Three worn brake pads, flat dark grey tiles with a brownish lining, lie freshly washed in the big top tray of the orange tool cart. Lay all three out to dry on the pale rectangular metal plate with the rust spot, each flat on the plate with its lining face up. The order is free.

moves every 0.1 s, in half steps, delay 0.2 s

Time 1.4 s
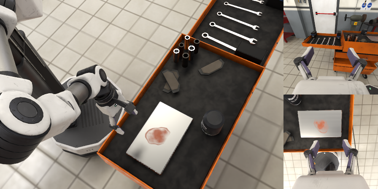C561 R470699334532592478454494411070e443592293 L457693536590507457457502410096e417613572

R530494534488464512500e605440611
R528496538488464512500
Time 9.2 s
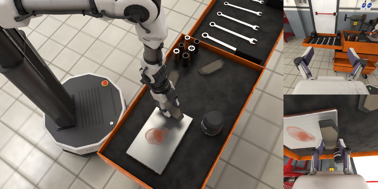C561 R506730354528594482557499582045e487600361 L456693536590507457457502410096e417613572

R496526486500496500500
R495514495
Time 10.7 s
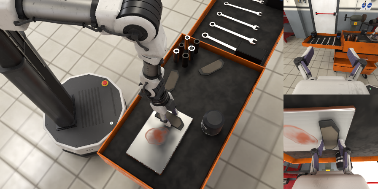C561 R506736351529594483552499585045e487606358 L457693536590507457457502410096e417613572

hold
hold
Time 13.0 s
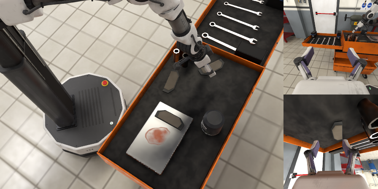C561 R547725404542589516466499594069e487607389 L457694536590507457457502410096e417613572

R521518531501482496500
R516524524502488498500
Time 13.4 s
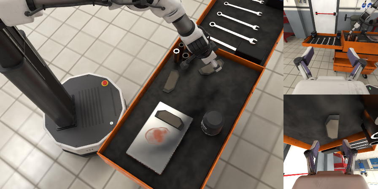C561 R552728411541589522454499589069e486616390 L456694536590507457457502410096e417613572

hold
hold
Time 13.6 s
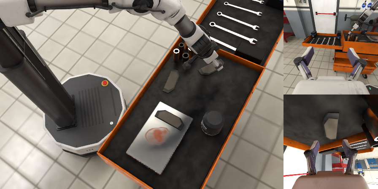C561 R553731412540589522453500588069e485619391 L457694536590507457457502410096e417613572

hold
hold
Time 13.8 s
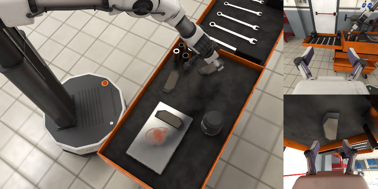C561 R554731413541589522453500588069e485620391 L457694536590507457457502410096e417613572

hold
R493522497502498500500
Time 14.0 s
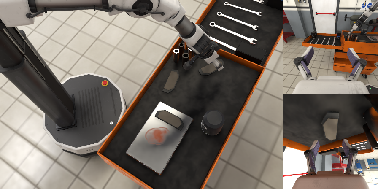C561 R554731413541589522453500588069e485620391 L456694536590507457457502410096e417613572

R493544495
R493548495
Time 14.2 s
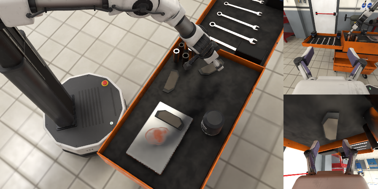C561 R554733413541588523452500588069e484621391 L456694536590507457457502410096e417613572

R495534497500500498500
R495516497
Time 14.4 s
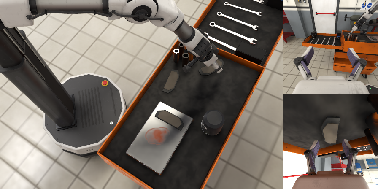C561 R554737412540589523452499588069e484625391 L456694536590507457457502410096e417613572

hold
hold
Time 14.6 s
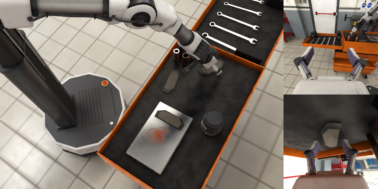C561 R554741412541588523452500588069e482631390 L457694536590507457457502410096e417613572

hold
hold
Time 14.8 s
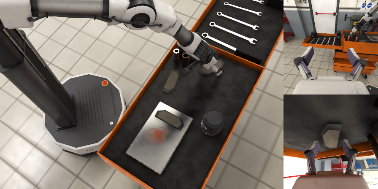C561 R554741412541588523452500588069e482631390 L456694536590507457457502410096e417613572

hold
R493498497500500500460
R493496497500500500460
R493496497502500500460
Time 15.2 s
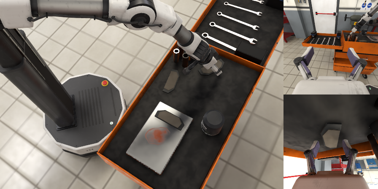C561 R554741412541588523452500588069e482631390 L456694536590507457457502410096e417613572

R493496497502500500460
R493498497500500498490
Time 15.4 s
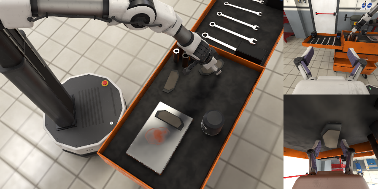C561 R554740412541588523452500588045e482631390 L456694536590507457457502410096e417613572

R493498497500500498490
R493496497500500500490
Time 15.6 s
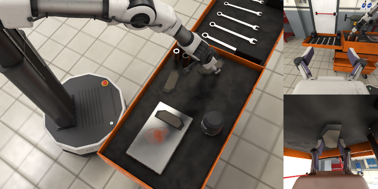C561 R554741412541588523452499588045e482631390 L456694536590507457457502410096e417613572

hold
hold
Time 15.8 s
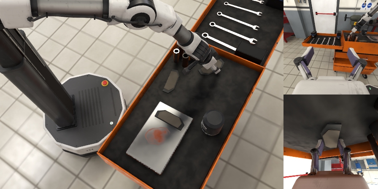C561 R554741413541588523452500588045e482631391 L456694536590507457457502410096e417613572

hold
hold
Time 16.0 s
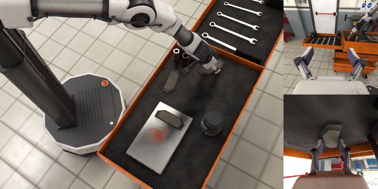C561 R554741413541588523452500588045e482631391 L456694536590507457457502410096e417613572

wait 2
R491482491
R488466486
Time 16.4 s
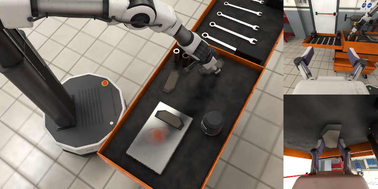C561 R554741413541588523452500588045e482631391 L456694536590507457457502410096e417613572

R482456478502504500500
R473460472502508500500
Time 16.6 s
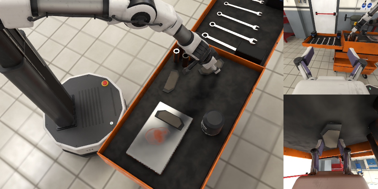C561 R553738412541588523452500588045e483627390 L457694536590507457457502410096e417613572

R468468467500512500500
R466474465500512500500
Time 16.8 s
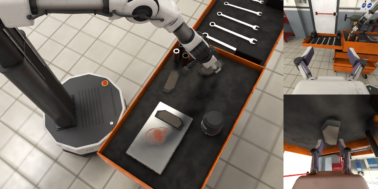C561 R552734410542588522454499589046e485621390 L456694536590507457457502410096e417613572

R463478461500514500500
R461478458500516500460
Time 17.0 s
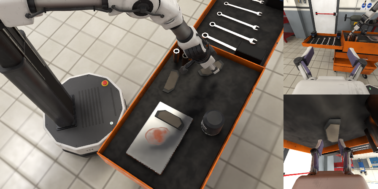C561 R550732407543588521457499590046e485618389 L456693536590507457457502410096e417613572

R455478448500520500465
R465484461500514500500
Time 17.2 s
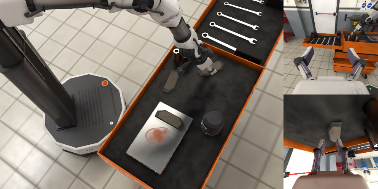C561 R546730403544588518463499593029e487611387 L457694536590507457457502410096e417613572

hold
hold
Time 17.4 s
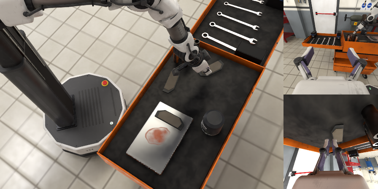C561 R543728398546588516469499595000e487607385 L456693536590507457457502410096e417613572

hold
R508500513500496502540
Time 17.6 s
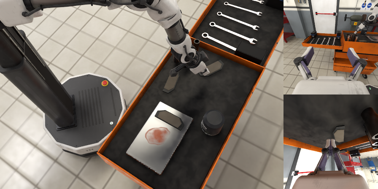C561 R542728398545588516469499595000e487607385 L456693536590507457457502410096e417613572

R518500525499494504540
R521500529497492505540
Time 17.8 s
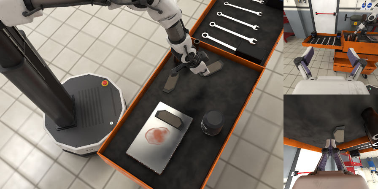C561 R543728399545588516468499595000e487608385 L457694536590507457457502410096e417613572

R516502526497492505540
R513502520498492502529
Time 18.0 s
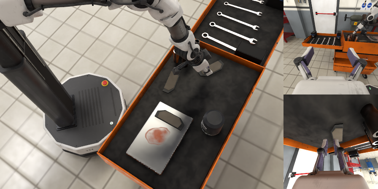C561 R545728401543589516466499594031e487609386 L456693536590507457457502410096e417613572

R509500517498494502500
R506500515499494504500
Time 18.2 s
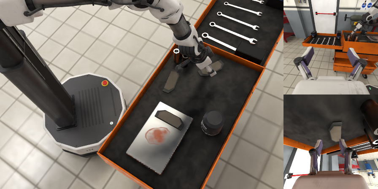C561 R548729404541590517463500593070e486611388 L457694536590507457457502410096e417613572

R508500513499494504500 Le506502497
R509502517499492504500
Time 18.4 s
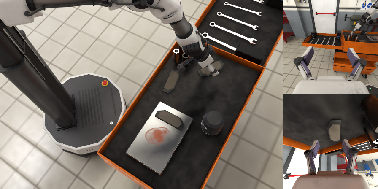C561 R549729405541590517462500592069e486612389 L457694536590507457457502410096e417613572

R511502517499492506500
R508514515497490507500
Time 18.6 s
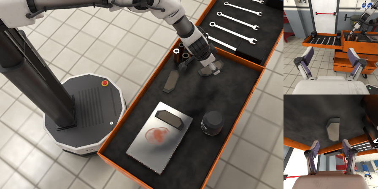C561 R550729407539590517459500591069e486614390 L456693536590507457457502410096e416613573

R512514514495490507500
R506512509
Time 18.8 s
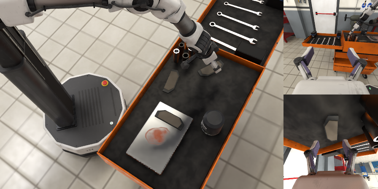C561 R552730409536591518457500590069e486616390 L456694536590507457457502410096e417613572

hold
hold
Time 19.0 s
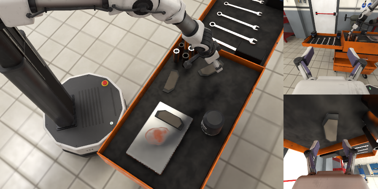C561 R553732411533593517453500588069e484621391 L457694536590507457457502410096e417613572

hold
hold
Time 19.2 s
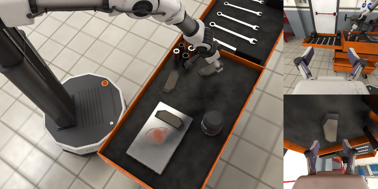C561 R553732411533593517453500588069e484621391 L457694536590507457457502410096e417613572

hold
R495498497
R495498495
hold
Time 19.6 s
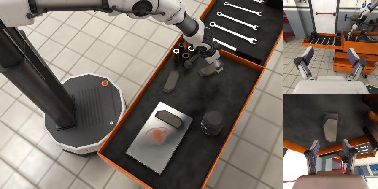C561 R553732411533593517453500588069e484621391 L456694536590507457457502410096e417613572

hold
hold
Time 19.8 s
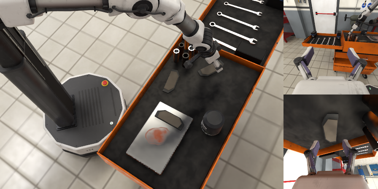C561 R553732411533593517453500589069e485621391 L456694536590507457457502410096e417613572

R496520499500498502500
R496540499
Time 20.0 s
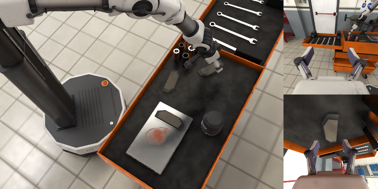C561 R553732411533593517453500589069e485621391 L456694536590507457457502410096e417613572

R495546497
R497532496
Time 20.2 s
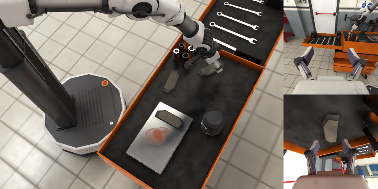C561 R553736411532593517453500588069e483626391 L456694536590507457457502410096e417613572

R495516497
R496504499502500498500
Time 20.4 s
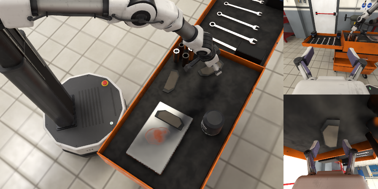C561 R553740411532593517453500588069e482631391 L457694536590507457457502410096e417613572

hold
hold
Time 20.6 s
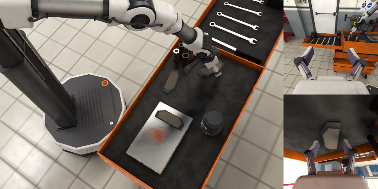C561 R553741411533593518453500588069e482632391 L457693536590507457457502410096e417613572

hold
R497498496500500500460
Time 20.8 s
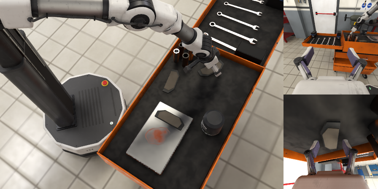C561 R553741411533593518453500588069e482632391 L456694536590507457457502410096e417613572

R497498496500500500460
R495498497500500500460
R495496497500500500460
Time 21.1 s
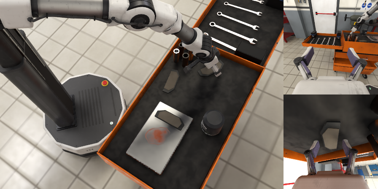C561 R553741411533593518453500588062e482633391 L456694536590507457457502410096e417613572

R496496499500500500490
R496496499500500500490
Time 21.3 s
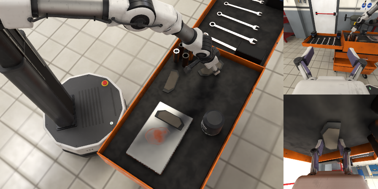C561 R553741411533593518453500588045e482632391 L456694536590507457457502410096e417613572

R496496499500500500490
hold
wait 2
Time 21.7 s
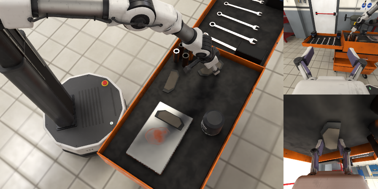C561 R553741411533593518453500588045e482632391 L456694536590507457457502410096e417613572

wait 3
R495496497
hold
hold
R488474488501500506500
R478452477504504512500
R465440457513510516500
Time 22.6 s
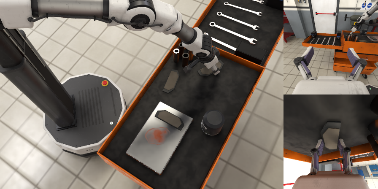C561 R553741411533593518453500588045e482632391 L456694536590507457457502410096e417613572

R450444441521518519500
R444452430527524520500
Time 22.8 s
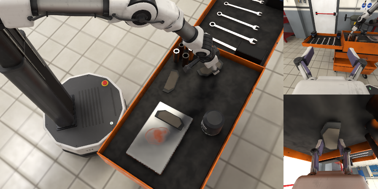C561 R551735409529594519454496589045e485621388 L457694536590507457457502410096e417613572

R442462426529526518500
R442472426528530514500
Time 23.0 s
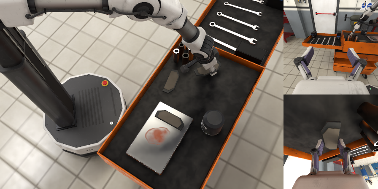C561 R546730403525594524461487591045e487613382 L456694536590507457456502410096e417613572

R442476428526532510500
R442480430523534506500
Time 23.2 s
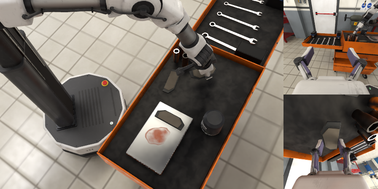C561 R542728397522593529468478592045e488610378 L456693536590507457456502410096e417613572

R442484430521536503500
R442488426518538501500
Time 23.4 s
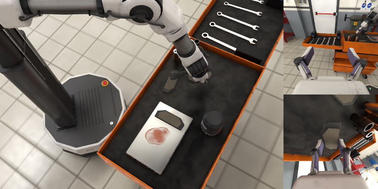C561 R537726390523591535480469593045e488606371 L457693536590507457457502410096e417613572

R442490426514540500500
R442492426510540498500
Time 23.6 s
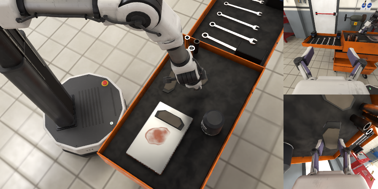C561 R531724384526588539491462592045e487603363 L457694536590507457457502410096e417613572

R441496424504540499500
R441500422498540500500
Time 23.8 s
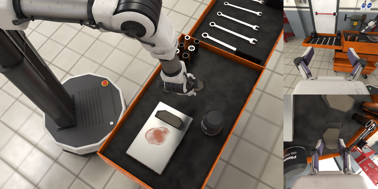C561 R525723374534586539507457590045e485600351 L456693536590507457456502410096e417613572

R441502420492542501500
R439504421484540503500
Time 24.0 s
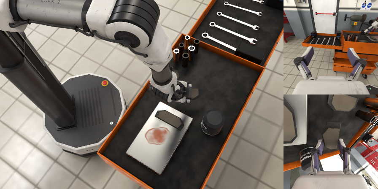C561 R519723367539585535519455587045e483599344 L456693536590507457457502410096e417613572

R439508419479536505500
R439514421473530508500
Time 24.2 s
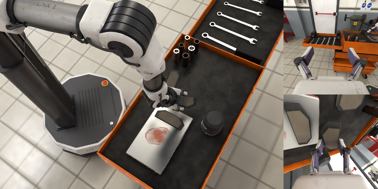C561 R513723359543586526532458585045e481598338 L457693536590507457457502410096e417613572

R441520424467524511500
R449524433466518516500
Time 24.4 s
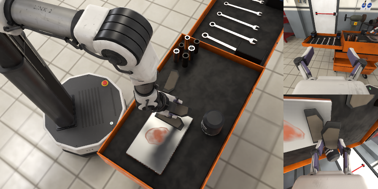C561 R509724353544588518540463584045e480598336 L456693536590507457457502410096e417613572

R457526444466512516500
R465528457470506513500
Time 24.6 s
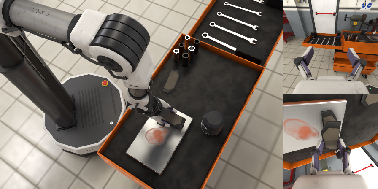C561 R502727343541591502550476583045e479599333 L456693535590507457457502410096e417613572

R475530468475500510500
R485530480483496509500
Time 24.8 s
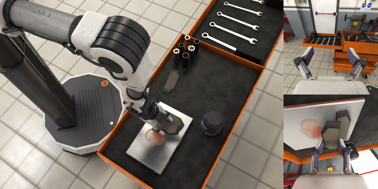C561 R498730338536593490554488584045e480602335 L457693535590507457457502410096e417613572

R492528489491496506500
R495518497
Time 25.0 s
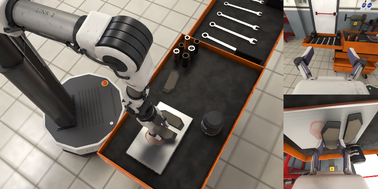C561 R495733335533593483554496584045e481605338 L457693536590507457457502410096e417613572

R498506498498498500500
hold
